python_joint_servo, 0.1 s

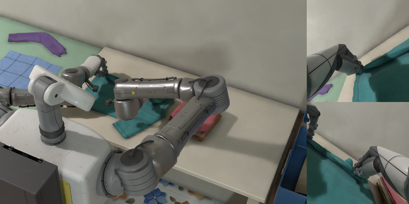R joints 88 33 -92 113 -164 90 -70, 645 6 846, 55 1 -84, 84 0 55, 0, tips 18 46 134, 26 54 136, 7 55 136, -11 51 132. L joints 34 53 -54 115 -10 -62 81, 695 229 833, 54 0 -84, -84 -1 -54, 0, tips 17 -44 136, 26 -54 136, 10 -58 138, -11 -52 132. Torso joints 607. Base. Camera -679 -626 2219, 66 30 -69, 43 -90 2
right.servo_j([1.535, 0.570, -1.600, 1.965, -2.867, 1.575, -1.223])
right.gripper.move(0.000)
right.move_thumb(0.018, 0.046, 0.134)
right.move_index(0.026, 0.054, 0.136)
right.move_middle(0.007, 0.055, 0.136)
right.move_ring(-0.011, 0.051, 0.132)
left.servo_j([0.601, 0.918, -0.935, 2.004, -0.174, -1.087, 1.407])
left.gripper.move(0.000)
left.move_thumb(0.017, -0.044, 0.136)
left.move_index(0.026, -0.054, 0.136)
left.move_middle(0.010, -0.058, 0.138)
left.move_ring(-0.011, -0.052, 0.132)
torso.move(0.607)
base.move(0.000, 0.000, 0.000)

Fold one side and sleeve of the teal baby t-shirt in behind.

right.servo_j([1.617, 0.516, -1.732, 1.970, -2.858, 1.610, -1.081])
right.move_thumb(0.023, 0.082, 0.114)
right.move_index(0.019, 0.032, 0.125)
right.move_middle(0.006, 0.043, 0.129)
right.move_ring(-0.011, 0.052, 0.132)
left.servo_j([0.564, 0.904, -0.930, 1.992, -0.264, -1.061, 1.438])
left.move_thumb(0.022, -0.085, 0.115)
left.move_index(0.019, -0.032, 0.124)
left.move_middle(0.006, -0.042, 0.129)
torso.move(0.608)
